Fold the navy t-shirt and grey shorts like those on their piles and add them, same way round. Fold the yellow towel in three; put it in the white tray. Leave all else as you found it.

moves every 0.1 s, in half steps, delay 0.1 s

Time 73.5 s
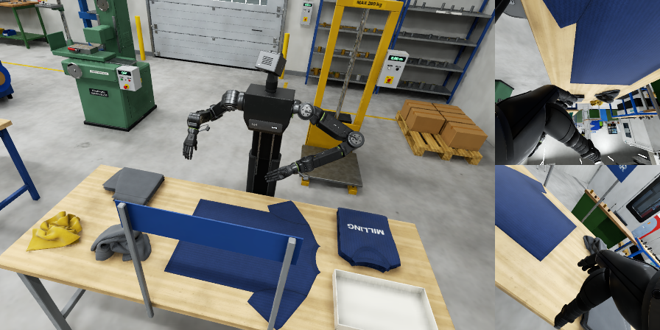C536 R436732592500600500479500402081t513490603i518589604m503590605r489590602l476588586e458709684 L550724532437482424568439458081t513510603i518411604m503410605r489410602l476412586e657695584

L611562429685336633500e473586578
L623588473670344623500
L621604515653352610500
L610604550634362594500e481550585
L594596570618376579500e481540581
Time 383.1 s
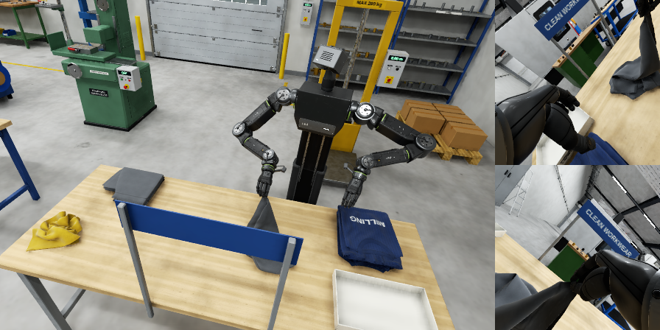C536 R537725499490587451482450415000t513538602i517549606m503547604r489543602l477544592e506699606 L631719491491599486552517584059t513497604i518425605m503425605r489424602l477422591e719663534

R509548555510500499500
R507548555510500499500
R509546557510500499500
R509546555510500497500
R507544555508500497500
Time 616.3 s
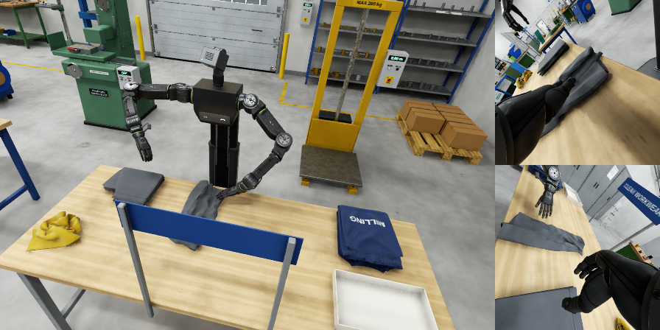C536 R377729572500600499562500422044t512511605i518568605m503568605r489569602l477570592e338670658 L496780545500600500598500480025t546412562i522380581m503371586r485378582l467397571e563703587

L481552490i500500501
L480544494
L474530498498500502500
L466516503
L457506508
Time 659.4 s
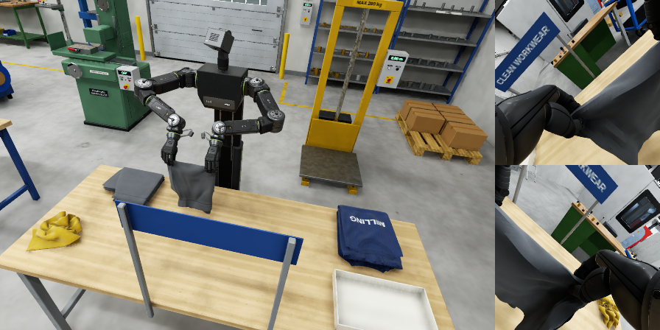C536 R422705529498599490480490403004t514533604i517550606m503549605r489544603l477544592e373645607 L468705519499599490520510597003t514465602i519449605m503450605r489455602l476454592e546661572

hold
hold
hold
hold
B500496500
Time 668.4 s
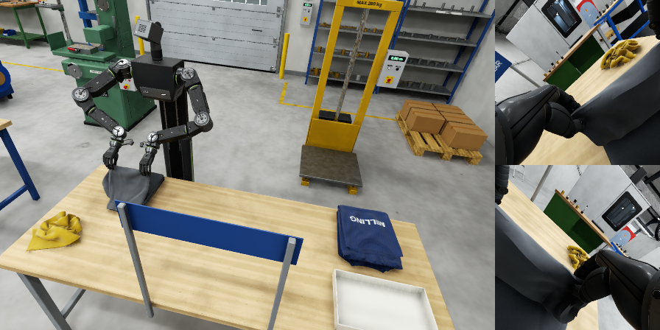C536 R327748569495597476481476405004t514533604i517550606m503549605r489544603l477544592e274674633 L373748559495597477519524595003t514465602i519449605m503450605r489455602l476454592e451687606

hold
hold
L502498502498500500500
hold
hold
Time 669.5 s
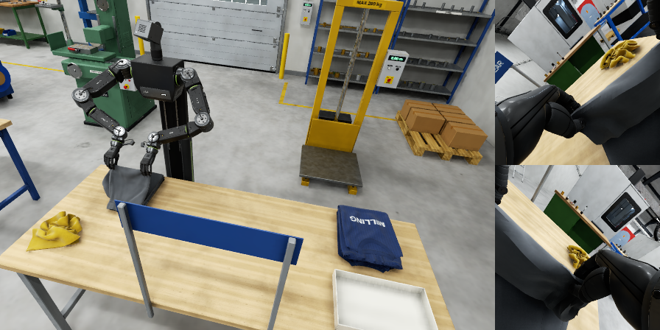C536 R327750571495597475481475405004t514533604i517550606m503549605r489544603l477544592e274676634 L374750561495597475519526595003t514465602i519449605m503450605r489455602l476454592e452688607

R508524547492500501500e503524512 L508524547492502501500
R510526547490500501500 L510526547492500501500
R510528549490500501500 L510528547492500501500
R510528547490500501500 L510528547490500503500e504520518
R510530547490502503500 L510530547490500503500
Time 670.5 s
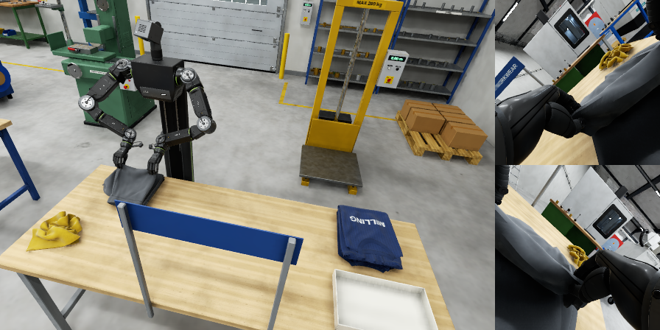C536 R331761587492591460481459411004t514533604i517550606m503549605r489545603l477544592e277691644 L377761578492591460519541589003t514465602i519449605m503450605r489454602l476454592e454699618

R507532539478500504500e516556552 L509532539480500504500e501546558
R507526531482500504500e514546543 L507528533484500503500e499538552
R504522524486500503500e513536535 L506522525486500503500e500530542
R503514516e508524525 L505514516
hold
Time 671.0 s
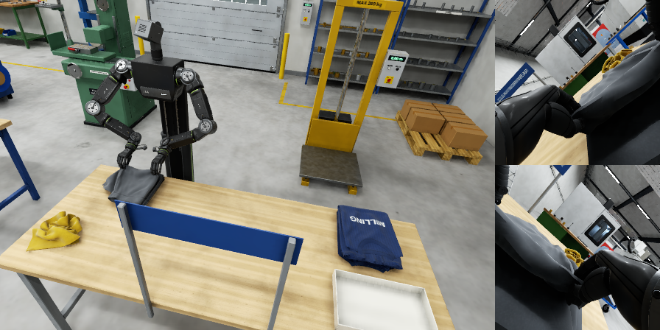C536 R332766593489585449483448416003t514533603i517550606m503549605r489545603l477544592e279700652 L378766584489586449517552584002t514465602i519449605m503450605r489454602l476454592e454706627

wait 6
L500498502
hold
hold
hold
R501502508496500502500 L501502506496500500500
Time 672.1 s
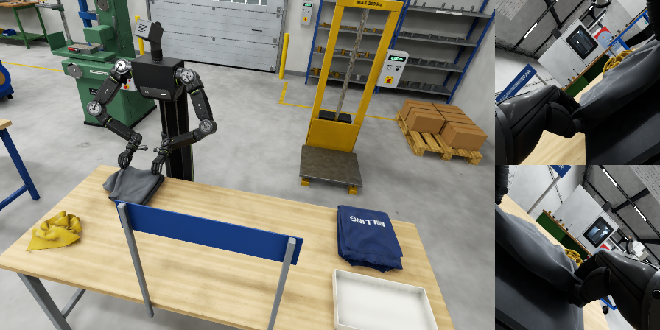C536 R332767594489585448483447417003t514533603i517550606m503549605r489545603l477544592e279701653 L378767584489585448517553583002t514465602i519449605m503450605r489454602l476454592e454706628

R503506512492500501500e506518521 L503506512494500501500e498512518
R504514520486500503500e513530537 L504514520488500501500e495520530
R506518527484500503500e518538550 L506518527484500503500e493524539
R505522531480500504500e523542556 L506522529480500502500e488526541
R505522533480500504500e525540554 L505522531480500504500e488526541
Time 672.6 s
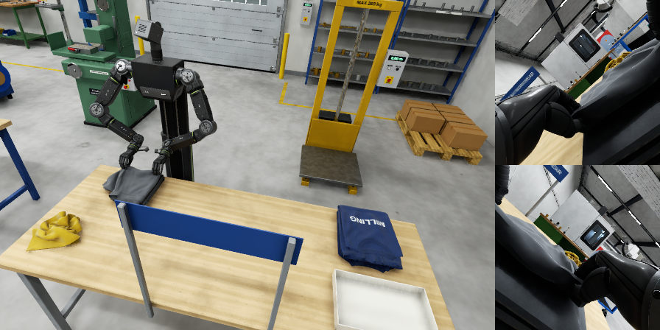C536 R332770597488580442483441421003t514533603i517550606m503549605r489545603l477544592e281706659 L379770587488580442517559579002t514465602i519449605m503450605r489454602l476454592e453710633

R506520529482500504500e524534548 L506520527482500504500e489524537
R504518524486500503500e521526538 L504516524486500503500e491518531
R503512516490500503500 Le494512522
L501506510
hold
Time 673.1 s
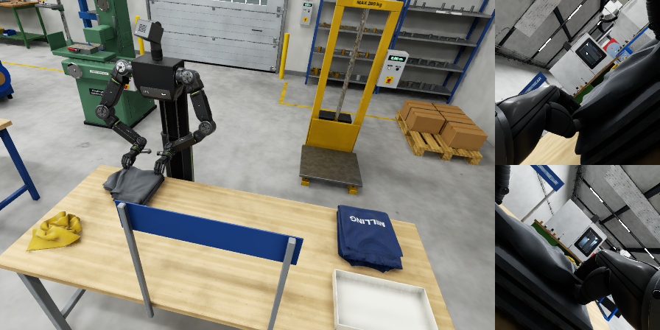C536 R333773600486574434485433427003t514533603i517550606m503549605r489545604l477544592e285711666 L380772591487575435516566573003t514465602i519449605m503450605r489454602l476454592e452713639

hold
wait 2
R500498502502500498500t501517492i500487495m501494497r500498499l500501500 L502500502502500500500t501487494i498512496m501506498
R500498502506500499500t500507497i500494498m500499499r500502499l499505500e495500510 L502498502504500500500t500496498i499506498m500502499r500497500l500496500e505502508
R500496502510500497500t499495500i500502499m500504499r500509500l500509500e493500515 L502498502508500499500t499507501i499499499m500497500r500493500l500492500e509502513
R502496504512500497500t499491501i499505500m500505500r501509499l500510500 L502498504512500497500t499511502i500497500m500496500r501493500e513500515
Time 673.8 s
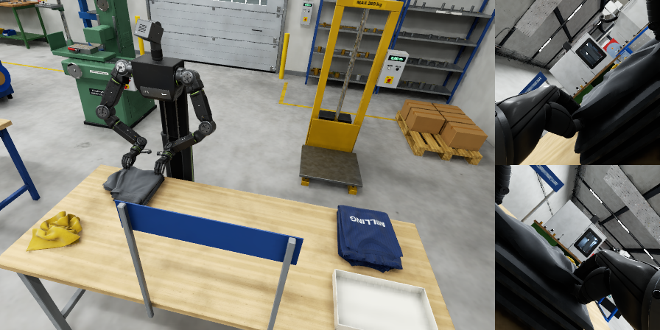C536 R333773600487575435485434426005t514532604i518550606m503550605r489548603l477547592e285711667 L380773591487575436516566574004t514466603i518449605m503449605r489452602l476451592e452713640

R502496504514500497500t499492501i500505500m500505500l500507500e488498517 L502496502514500497500t499510502i500496500m500496500r501494500l500494500
R500496504516500495500t499493501i500504500l500504500 L502496502516500497500t499508501i500497500e513498513
R500496502518500496500t500498500i500501500m500501500r500500499e488498517 L502496502518500498500t499503500i500499500r500499500
R500496502518500496500m500499500 L502498504518500496500e513500515
R500496504520500496500t500501500m500499500e490500519 L502496504518500496500m500501500
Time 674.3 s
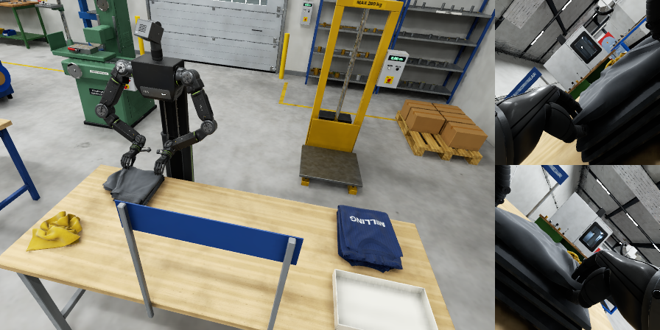C536 R333772601488582444483443420020t513523605i518555605m503556605r490555602l477556592e282710670 L380772591488582444517557580019t512477604i518445605m503444605r490445602l476444592e455713642

R502496504518500496500t500498500i500503500m500503500r500504500l500504500 L499496506518500496500t500504500i500497500m500497500r500496500l501496500
R502496504518500496500t500494500i500507500m500507500r500507500l500507500 L502496504518500498500t500506500i500494500m500494500r500493500l501492500
R502496504518500496500i500506500m500506500 L501496506518500498500
R499496506520500496500 L502496504518500496500
R501496506520500496500 L502496504518500496500
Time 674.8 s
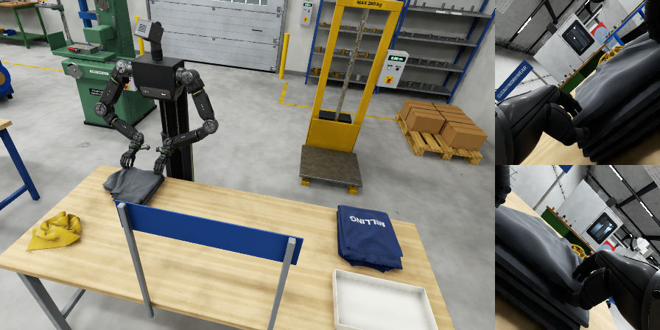C536 R333772602491589455482454413031t513518604i518561605m503561605r489561602l477563592e280710672 L380772592490589455518546587030t512482604i518439605m503439605r490439602l477436592e457712642

R501496506520500496500l500501500 L501496506520500496500
R501496506518500496500 L501498508520500496500
R501496508518500496500 L501498508520500496500
R501496508518500496500t500498500i500502500m500502500r500502500l500502500 L501498508518500496500t501502500i500498500m500498500r500498500l500498500
R503498510516500497500 L501498510516500497500
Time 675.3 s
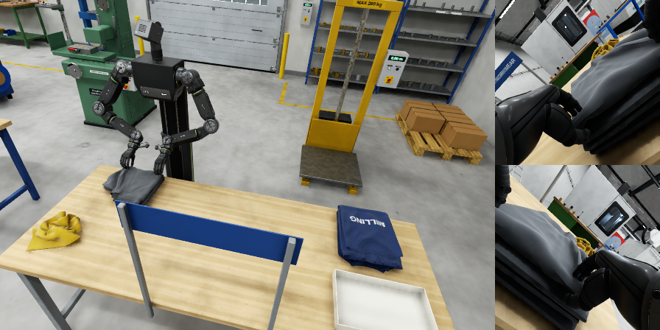C536 R334772603494594467480467408032t513517604i518562605m503562605r489562602l477564592e278708671 L381772594494594467519534592032t512483604i518438605m503438605r490438602l477436592e458711641

R503498512514500497500 L503498512514500497500m500498500
R503498514510500499500 L503498514510500499500
R503498514508500499500 L503498516508500499500
R505498516506500499500 L502498518506500499500
R504500518506500499500 L504500518506500499500m500501500
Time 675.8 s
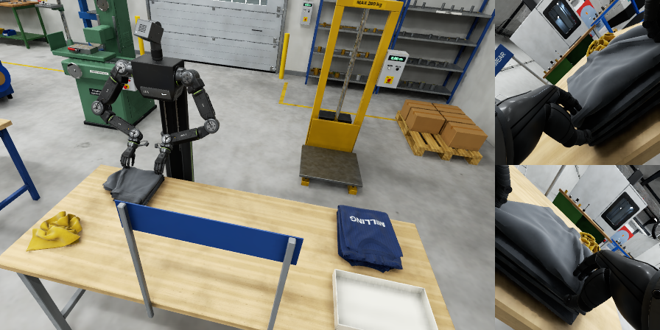C536 R334772605495597475480475405036t513515604i518564606m503564605r489564602l477566592e277708671 L381772596495597475520526595036t513485604i518436605m503435605r490436602l477434592e459710640

R504500520506500499500 L504500520506500499500
R504500520506500499500 L504500520506500499500m501502500
R504500522506500499500 L504500522506500499500
R504500522506500499500 L504500522506500499500m500502499
R504500524506500499500 L506500525506500499500
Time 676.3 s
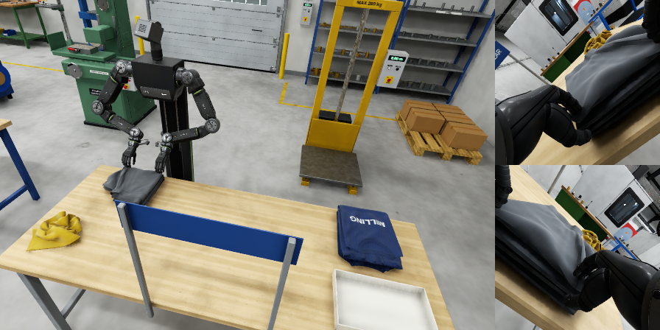C536 R335772609496598479480479404036t513515604i518564606m503564605r489564602l477566592e277708672 L382772600496598479520522596036t513485604i518436605m504436605r490436602l477434592e460710641

R504500522506500499500 L504500522506500499500
R504500520 L504500518m500499501
R503500516504500500500 L503500514504500500500
L503500510
hold
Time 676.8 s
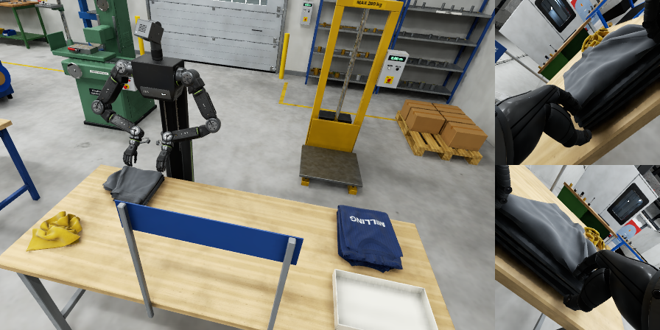C536 R336772613497598483479482404036t513515604i518564606m503564605r489564602l477566592e276708674 L383772603496598482520518596036t513485604i518436605m504436606r490436602l477434592e461710643

hold
R502498502
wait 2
R502486502t500498500i500502500m500502500r500502500l500502500 L500486502t500502501i500498500m500498500r500498500l500498500
R502472502 L498472502e505492488
R500454502t500498500 L498452502t500502500e509490487
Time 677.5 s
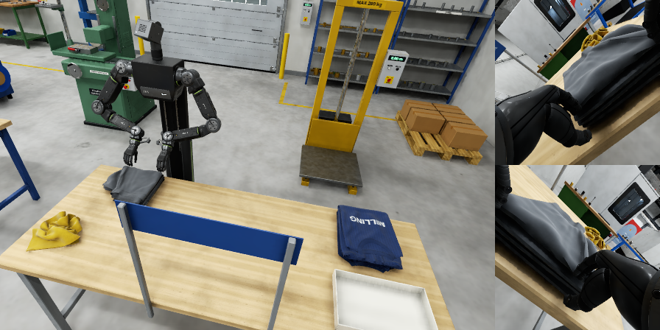C536 R336771613497599483480483404038t512515604i518565606m503565605r489565602l477567592e276707674 L383771604496598483520518596038t513486605i518435605m504435606r490435602l477433592e461709642

R498442500t500498500i500502500m500502500r500502500l500502500e489494511 L498440498500500498500t500502500i500498500m500498500r500498500l500498499e511490493
R495436490502498498500t500494500i500505500m500505500r500506500l500505500e489496515 L499434488504500498500t500505500i500495500m500495500r500495500l500495500
R486436477506498499500i500505500l500505500e489494513 L502434474508500497500t500505500r500495500l500496500
R474440456508500499500 L504440450510500497500l500497500
R461444436510500499500 L506444428512500497500
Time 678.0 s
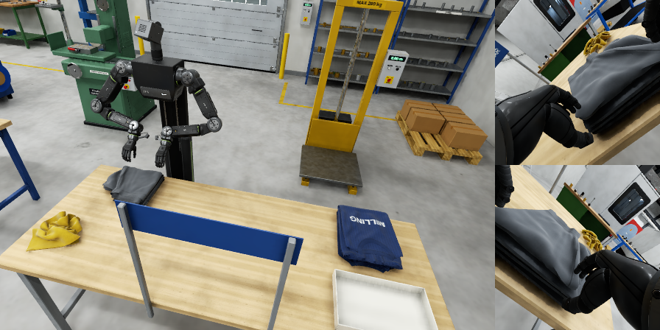C536 R335760612497599485480485403049t512509604i518570606m503570605r489571602l477572592e274706675 L383760601497599485520515597048t513491605i518430605m503430606r490430602l477428592e463707639

R455448422512500497500 L506448412512500497500
R451446417514500497500t500498500i500502500m500502500r500502500l500502500 L508446408512500497500t500503500i500497500m500497500r500497500l500498500
R453444422516500495500t500497500i500503500m500503500r500503500l500503500 L508444412516500497500l500499500
R456440430520500496500 L507440420520500496500i500497500l500499500
R457436436522500496500 L506436426524500496500l500499500e488462435
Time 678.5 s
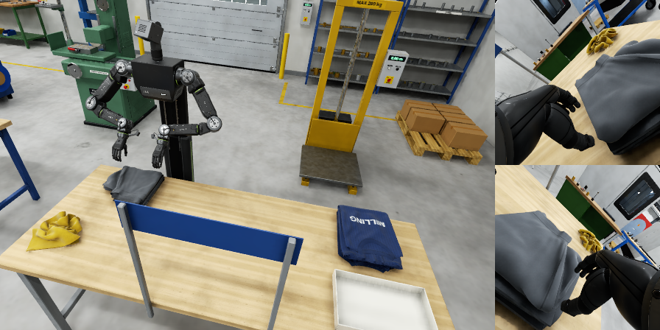C536 R326750597499600495480495402054t512506604i518573606m503573605r489573602l476575592e269699667 L384750585499600495520505598054t513494605i518427605m503427606r490427602l477426592e462701628

R459434438525500494500e483452438 L504434428526500496500e484458432
R461432438527500494500e482440430 L504432428526500496500e485446424
R461432438527500494500e480426426 L504434430527500494500e485432418
R463434443527500494500e482422428 L506434434525500494500e487420419
R466438449524500496500e485426436 L505438442523500494500e486418427
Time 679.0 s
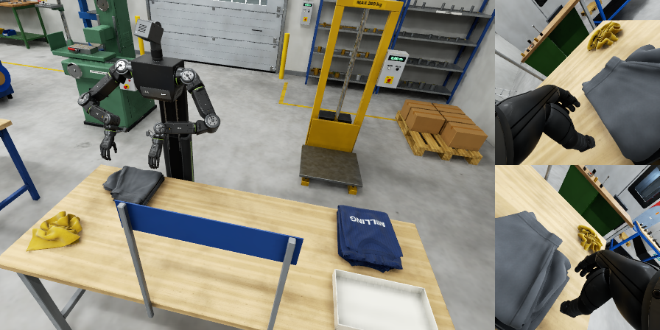C536 R318738585503599512480512403055t512505604i518573606m503573605r489574602l477574592e265688654 L385738571503599512520488597056t513495605i518426605m503427606r490426602l477425592e460691614

R471448461518500496500e492438451 L506448454518500496500e489428441
R478458472514500497500e495452463 L503458466514500497500e490444457
R487472485 L504472480510500499500
R495484493
hold
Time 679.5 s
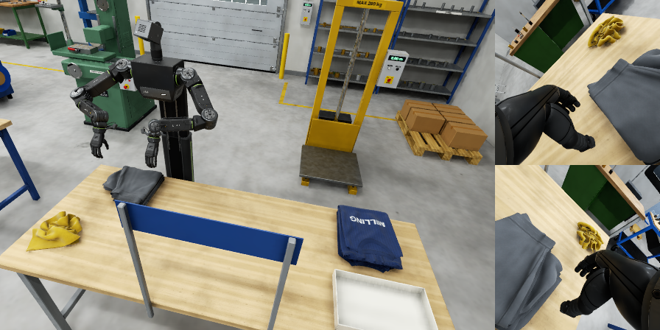C536 R313729578505597523481524405055t512505604i518573606m503573605r489574602l477574592e264679647 L385729563505597523520476595056t513495605i518426605m503427606r490426602l477425592e458680606

hold
hold
R494502501496496500500
R486504501492492499500e487488509
R472510500486486499500e476480520
R462514499480482500500e469478531
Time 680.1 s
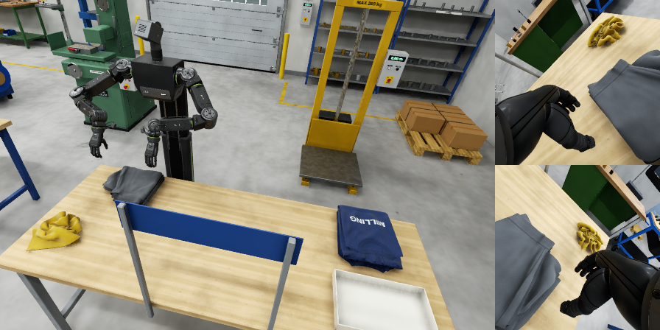C536 R312730578505598521483522404055t512505604i518573606m503573605r489574602l477574592e262678649 L385729563505597524520475595056t513495605i518426605m503427606r490426602l477425592e458680606

R456520498476478500500 L500498502
R452524498474474500500
R450528498472472498500
R452528498470470497500
R454532498468470497500
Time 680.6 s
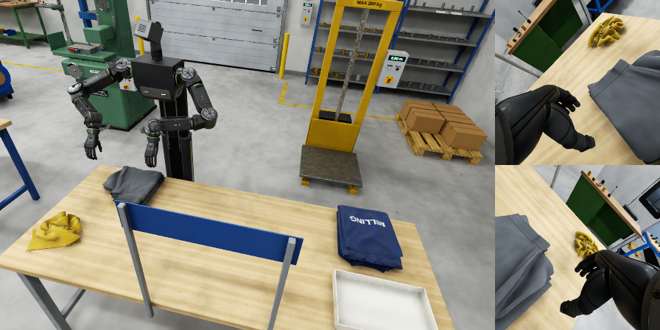C536 R303734577503600506499506400056t512505604i518573606m503573605r489574602l477574592e256676658 L385729563505597524520476595056t513495605i518426605m503427606r490426602l477425592e458680606

R458532498468470499500
R460534500468472499500
R464536501470472499500
R470536501470472497500
R474538502470472495500
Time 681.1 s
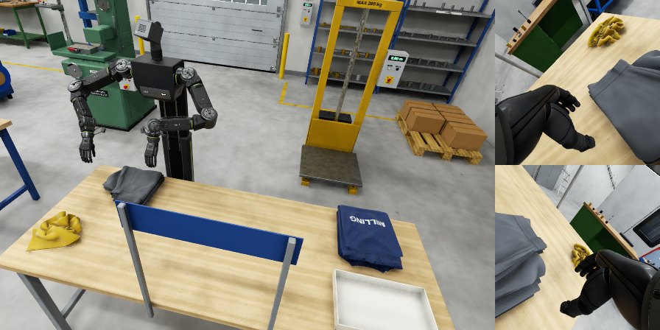C536 R295741575505599486518486403056t512505604i518573606m503573605r489574602l477574592e253676666 L385729563505597524520476595056t513495605i518426605m503427606r490426602l477425592e458680606

R476540502469472491500
R478540502469474489500
R478544502469474487500
R480546502469474485500
R482548500469474485500
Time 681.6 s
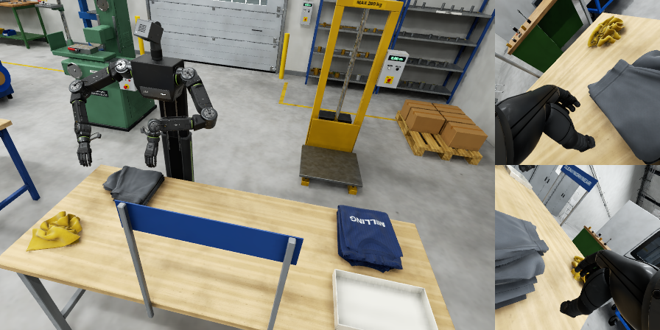C536 R291749574515594468534465413056t512505604i518573606m503573605r489574602l477574592e254678668 L385729563505597524520476595056t513495605i518426605m503427606r490426602l477425592e458680606

R484548501469476483500
R484550501469476485500
R488552503471476485500
R490552503473476486500
R494548503475478486500
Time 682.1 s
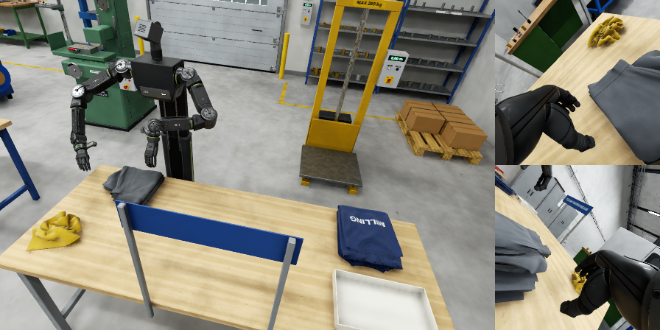C536 R288759574530583454543445429056t512505604i518573606m503573605r489574602l477574592e260685662 L385729563505597524520476595056t513495605i518426605m503427606r490426602l477425592e458680605

R496540504479480488500
R500530504483486492500
R502518504
R502508502494496497500
hold
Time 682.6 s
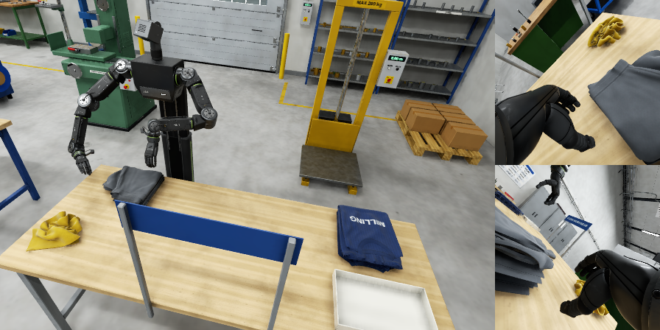C536 R287765574541575448546434441056t512505604i518573606m503573605r489574602l477574592e269693656 L385729563505597524520476595056t513495605i518426605m503427606r490426602l477425592e458680606

hold
hold
hold
R502490500504504502500
R502480500508508505500 L504498502498502500500e503488494
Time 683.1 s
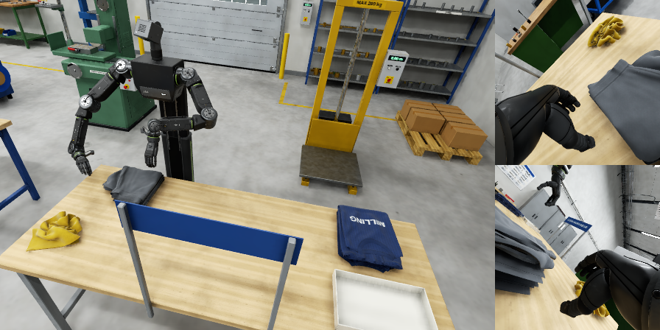C536 R287765573542574448546433441056t512505604i518573606m503573605r489574602l477574592e269693656 L385729563505597524520475595056t513495605i518426605m503427606r490426602l477425592e458680606

R502466500513514509500 L506496503498504500500e507482493
R504456500519518512500 L508492501498504502500e511478493
R504444498523522512500 L508490501498506502500e510478495
R504436496527524514500 L508488501498506502500e510476495
R505432494529526515500 L508486501496506502500e510476495
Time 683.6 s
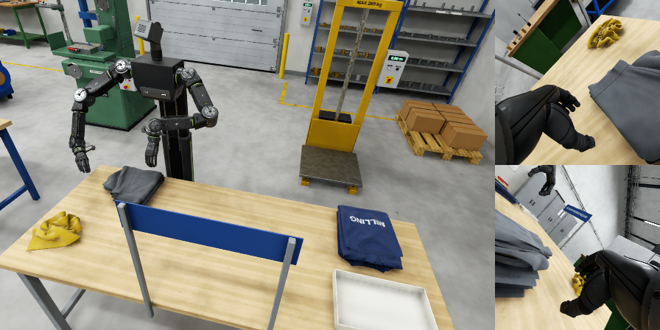C536 R287758573530583453542445428056t512505604i518573606m503573605r489574602l477574592e259684663 L386728563505597522523477595056t513495605i518426605m503427606r490426602l477425592e460676605

R505432494531528517500 L508486501496506500500e510476495
R507434495531528517500 L508484501496506502500e510476495
R507434493531528517500 L508484503498506500500e508476495
R507436493531528515500 L506482503498508502500e507476495
R505436492531530513500 L504482502498508502500e507476495
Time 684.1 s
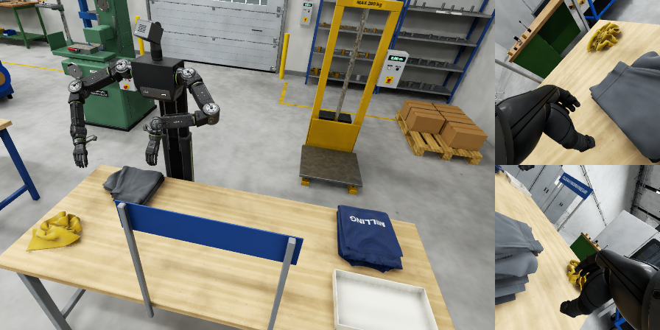C536 R287746571513594468532465412056t512505604i518573606m503573605r489574602l477574592e253675667 L387725563506598520527479594056t513495605i518426605m503427606r490426602l477425592e462672604

R505436490529530509500 L504480502496510502500e510474497
R503436490530530507500 L502480504496510502500e508474497
R503436488530532503500 L502476504496512502500e508474497
R503438488532532503500 L499474506496512502500e508474497
R503438486532532501500 L501472506496512502500e510476499
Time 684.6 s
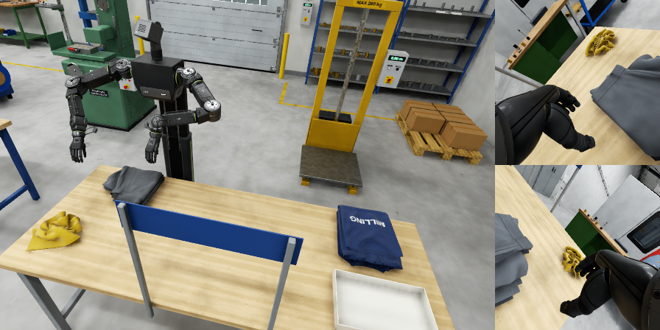C536 R287734569504599486513486402056t512505604i518573606m503573605r489574602l477574592e252669663 L387721563506598517534482592056t513495605i518426605m503427606r490426602l477425592e464667603

R503438484532532503500 L501470506496512502500
R506440482530532503500 L499468506496512502500
R506440482530532503500 L499466506496512502500
R505444484528530500500 L499468506496510502500
R503448486526528500500 L499470508496510502500
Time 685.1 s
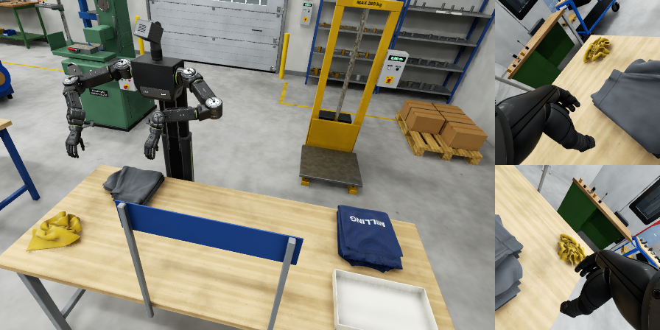C536 R288723566502600506491506401056t512505604i518573606m503573605r489574602l477574592e254665654 L387715564506599514541485590056t513495605i518426605m503427606r490426602l477425592e466663604

R503458488522524502500 L499474508498508502500
R503466490518518502500 L499478506498506502500
R503478494
hold
L500496504500502500500
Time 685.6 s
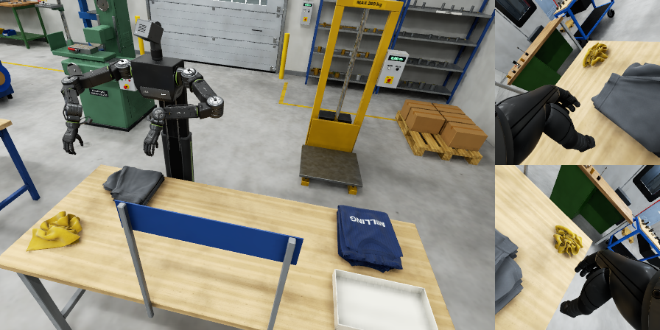C536 R288717565503598517480517404056t512505604i518573606m503573605r489574602l477574592e257662648 L387712564506599512545487589056t513495605i518426605m503427606r490426602l477425592e467662604

hold
hold
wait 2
B504500500
B512501500
B521502500
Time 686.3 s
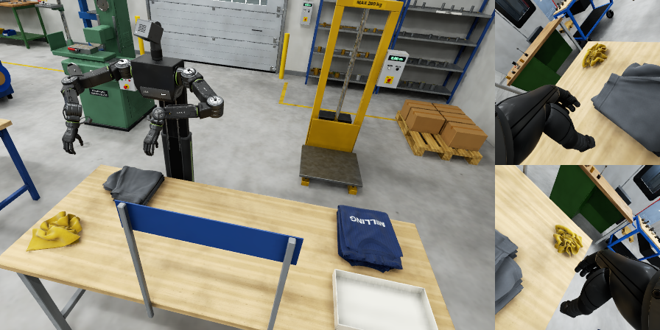C536 R288716564503599517480517404056t512505604i518573606m503573605r489574602l477574592e257662646 L387711564506599512545487588056t513495605i518426605m503427606r490426602l477425592e467662602

B529502500
R501502494 B536503500
B542503501
B547504501
L502498504 B551504501
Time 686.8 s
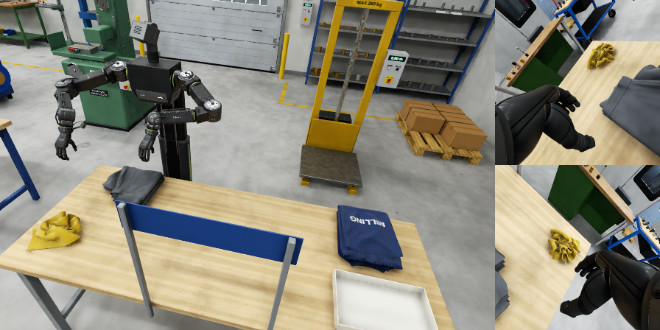C536 R286717546503598517480517404056t512505604i518573606m503573605r489574602l477574592e254662627 L385712546506599512545486588056t513495605i518426605m503427606r490426602l477425592e464662583

B554505500
B555504500
B554504500
B552504501
B548504501
